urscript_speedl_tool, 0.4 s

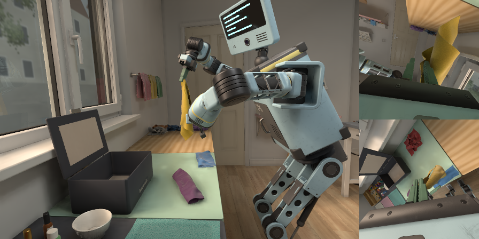R 16 -52 1179, -39 91 -14, 50 34 80, 2. L 82 156 1141, 2 14 99, -100 1 2, 24. Base. Camera 389, -1 14 99, 100 5 0

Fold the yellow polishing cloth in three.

speedl(in_tool([0.000, 0.000, 0.000, 0.00, 0.00, 0.00]), a=5) # right
rq_move(255) # right
speedl(in_tool([0.000, 0.000, 0.000, 0.00, 0.00, 0.00]), a=5) # left
rq_move(200) # left
set_base([0.000, 0.000, 0.000])
